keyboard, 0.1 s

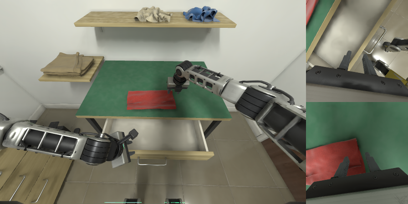R 126 493 496, -6 96 28, 100 5 3, 49. L -98 508 165, 26 91 32, 34 23 -91, 35. Base. Head 0 50. Camera 1350, 0 77 64, 100 0 0

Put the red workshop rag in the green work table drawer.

R> w1 L> a6 r6 w15 q4
